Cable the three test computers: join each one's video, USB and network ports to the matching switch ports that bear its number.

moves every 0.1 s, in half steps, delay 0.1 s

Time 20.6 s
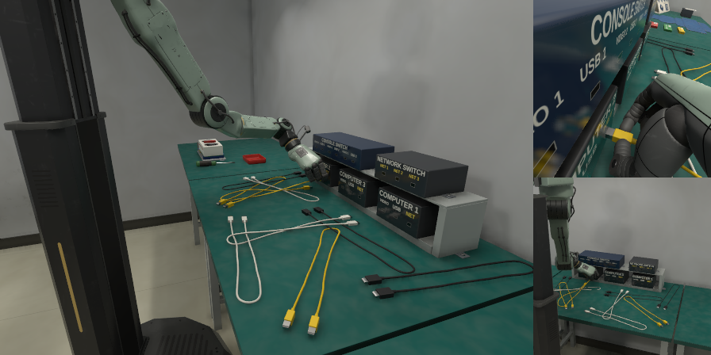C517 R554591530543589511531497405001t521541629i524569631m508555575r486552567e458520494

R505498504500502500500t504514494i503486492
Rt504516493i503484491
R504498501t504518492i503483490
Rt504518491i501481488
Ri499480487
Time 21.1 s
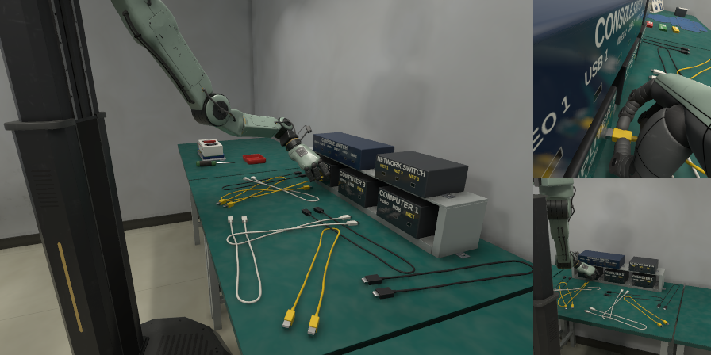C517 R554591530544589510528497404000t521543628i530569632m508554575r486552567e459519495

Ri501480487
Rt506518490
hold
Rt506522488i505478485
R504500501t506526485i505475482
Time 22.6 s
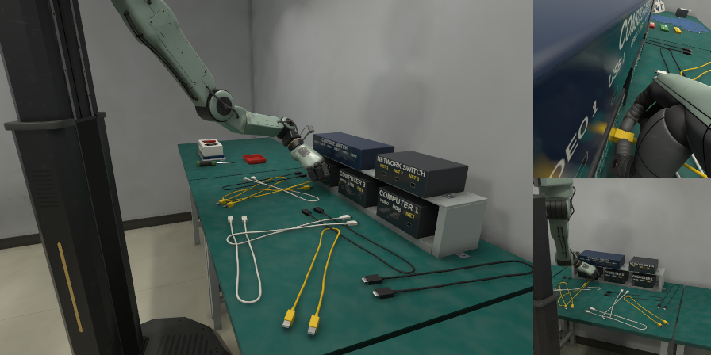C517 R557592531544589510528497404000t520542628i524570631m508554575r486552567e462516497

hold
R507498505t503514493i503485492
R499500502t501500500i500499500
R499500502t500499500i500501500
R500500500t500499500
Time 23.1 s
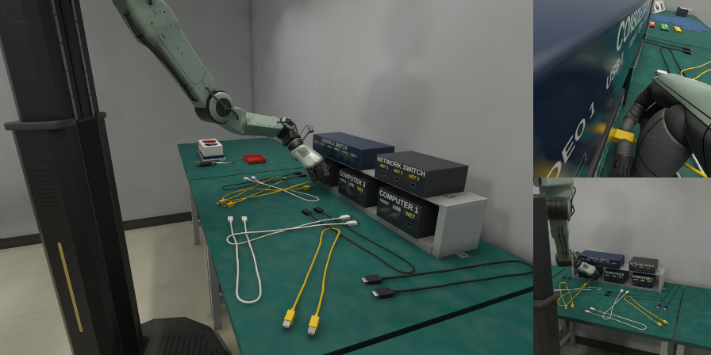C517 R557591531544589510528497404001t519542629i524570632m508554575r486552567e461517497

Rt500499500i500501500
Rt500499500
Rt500495500i499504499
Ri499504499
Rt501498500m500500501r500499501
R496492499t502499500i500502500m500499507r500498506
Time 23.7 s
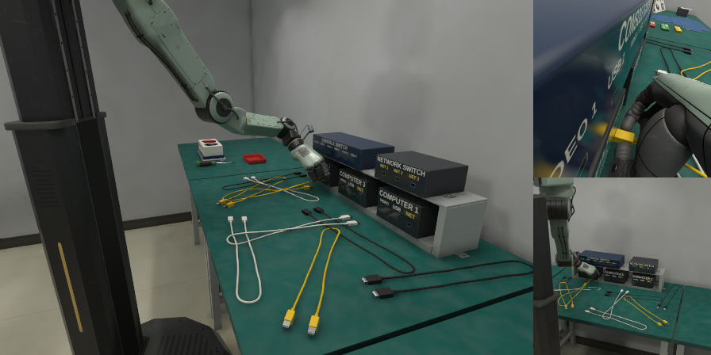C517 R557592531544589510528497404008t519537629i524575631m508554575r486552567e461517496

R485474494r500497508
R473460488t502499500i500501499m500500507r500497508
R457456478500502500500m500500507r500499506
R448456473500504500500m500500506r500500504
R449462458500508500500m500500503
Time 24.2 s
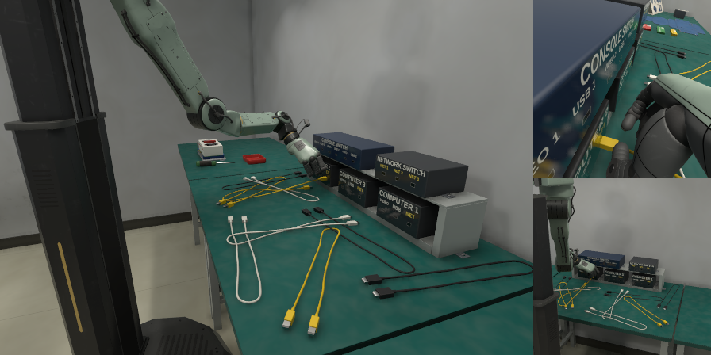C517 R551584529544589510528498404010t522536629i523577630m508553585r486548577e454523491

R455474430499518502500m500500502
R459484408499528502500r500500501
R464490400499532502500
R468496395499532502500
R471498393500532500500
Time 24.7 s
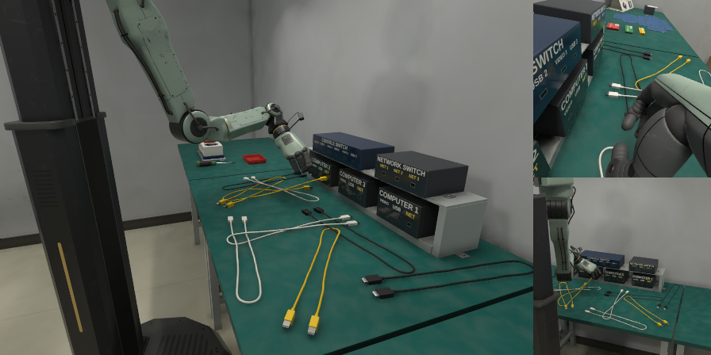C517 R539577509544590503509499400010t522536629i523577630m508552589r486548580e444530479

R473500394500534500500
R475502395499534502500
R475504395499532502500
R475504395499532502500
R477506396500534500500
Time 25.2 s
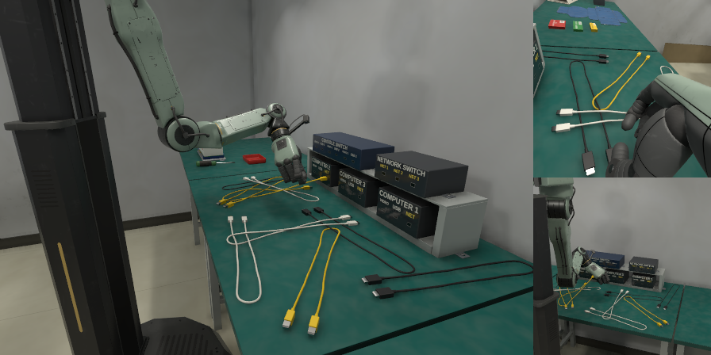C517 R531577479542590491479500402010t522536629i523577630m508552589r486548580e438533468

R477508394500534500500
R477508394499534502500
R478508392499534502500
R480510392500534500500
R481512395500534500500
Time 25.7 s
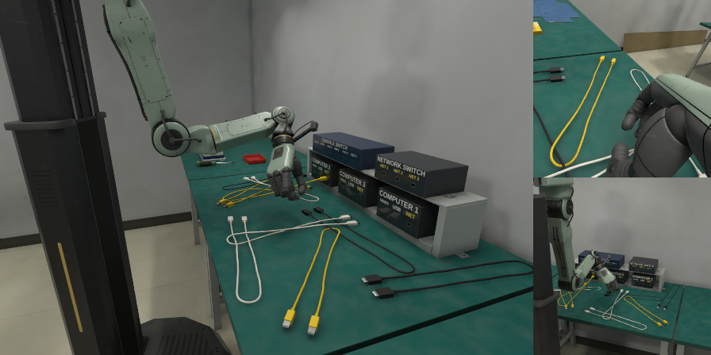C517 R525579449536591480450501413010t522536629i523577630m508552589r486548580e435534461

R481512395500536500500
R484512394500538500500
R485512395500538500500
R486514399500538500500
R485516401499538502500
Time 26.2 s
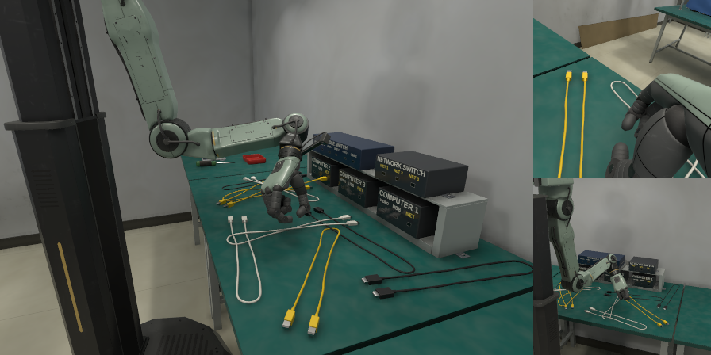C517 R519582420528591471424503435010t522536629i523577630m508552589r486548580e438534456

R488514404497538501500
R489516407500538500500
R489518407500538500500
R491518407500538500500
R494518411500538500500
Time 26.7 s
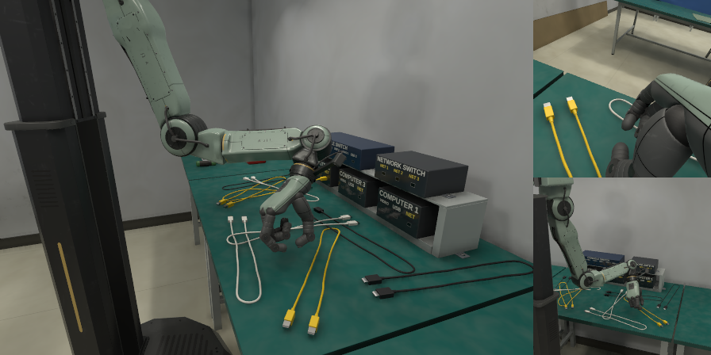C517 R515587393515592464406503467010t522536629i523577630m508552589r486548580e451531447

R495520420500536500500
R498520431500530500500
R500518447501522498500
R501512462501516498500
R500508477500512500500
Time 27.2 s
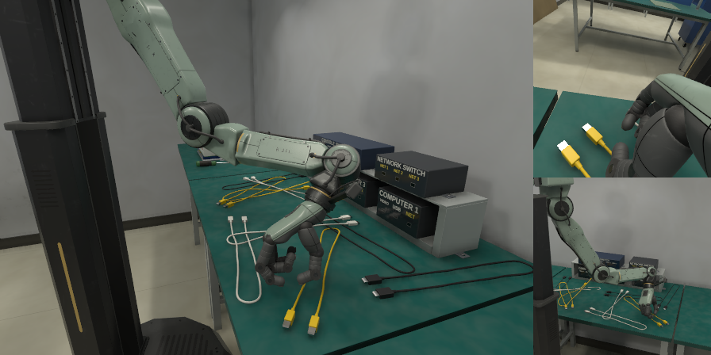C517 R514592372504592461400503497010t522536629i523577630m508552589r486548580e466522434

hold
hold
hold
hold
R499504491498498499500
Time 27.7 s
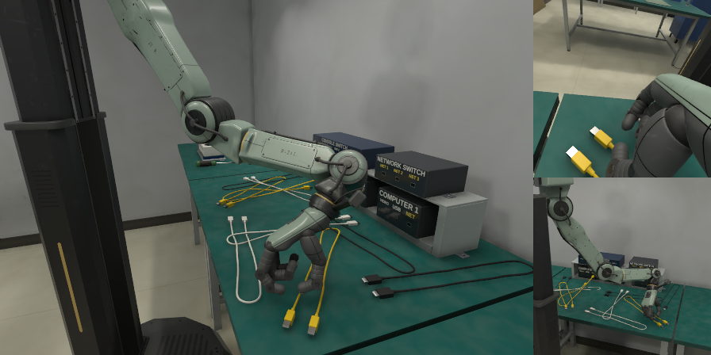C517 R514594369502592461400503502010t522536629i523577630m508552589r486548580e469520431

R498512482498494499500
R496520475496492499500
R497526473494492498500
R499528480496494499500
R500526489498496499500
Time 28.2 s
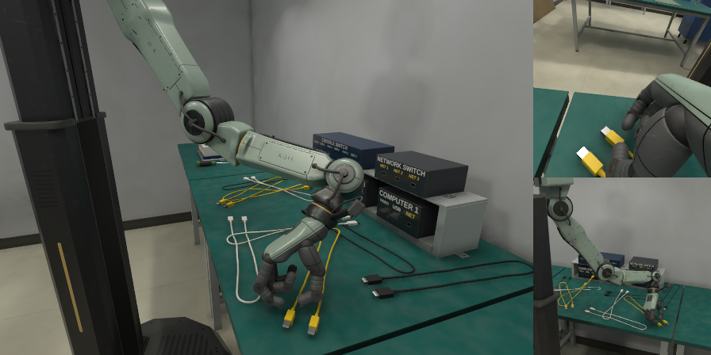C517 R513598364505591459400504497010t522536629i523577630m508552589r486548580e468519430

R499520496498498499500
R500514500
R499508502
hold
hold
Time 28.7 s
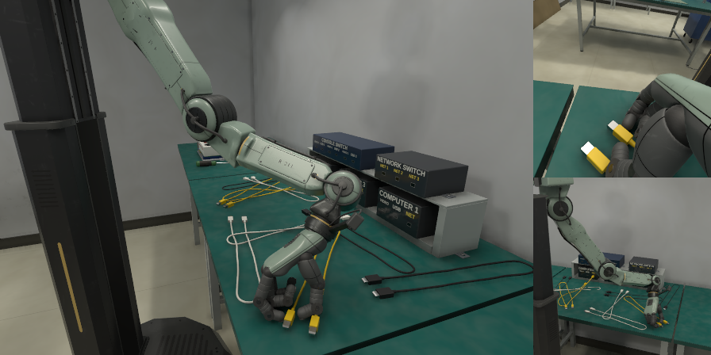C517 R513602362506590458400504495010t522536629i523577630m508552589r486548580e470518429

R500504500
hold
R500504500i500499501
Rt500501500
hold
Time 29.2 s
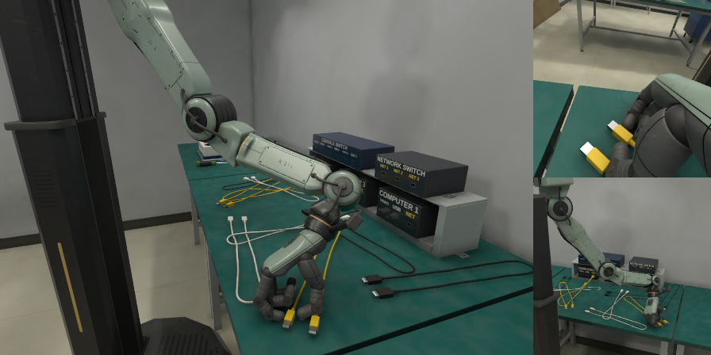C517 R513603362506590458400504495010t522536629i524577630m508552589r486548580e470518428

hold
Ri500499501
Rt500504500i500496500
Ri500495500
Rt500504500i500495500
Ri500496501
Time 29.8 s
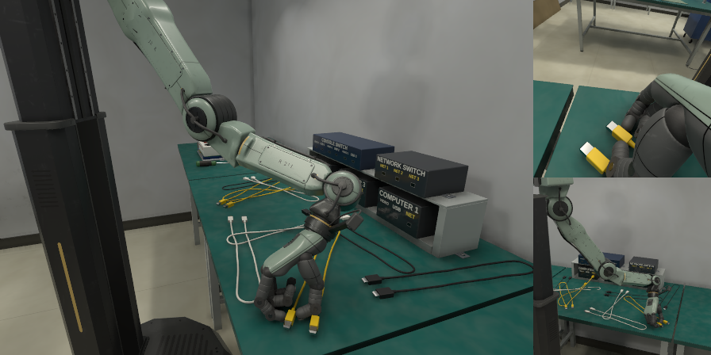C517 R513603362506590458400504495006t522538629i524574630m508552589r486548580e470518428

Rt500502499i500497499
Rt502513493i503487493m500500497r500500497
Rt503523487i505478487m500500496r500500496
Rt504525486i505477485m500500496
Rm500500496r500500497
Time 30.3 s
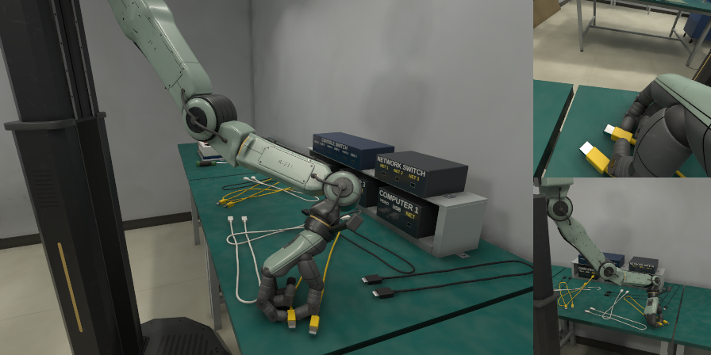C517 R513603362506590458400504495001t522541627i525570629m508553587r486548577e470518428

Ri505477485m500500496r500500497
Rt504525485i505476485m500500496r500500497
Rm500500496r500501497
R500504500t504526484m500500496r500501497
hold
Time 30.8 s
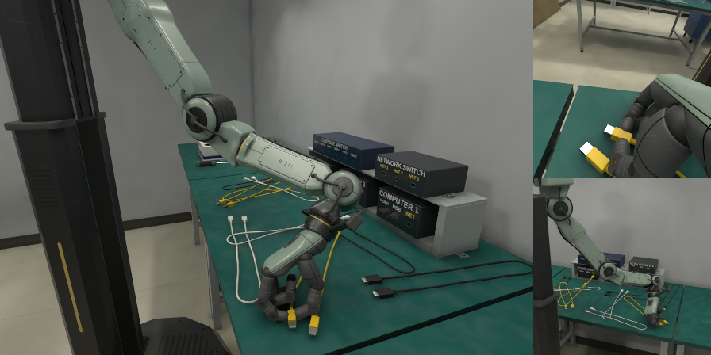C517 R513603362506590458400504495000t522541628i525569630m508553580r486549572e470518428

Ri505475484m500501497r500501497
hold
R500502500t504525485i505476484r500501498
R501484503t504523487i505478486r500502499
R502462507500498500500i504479487
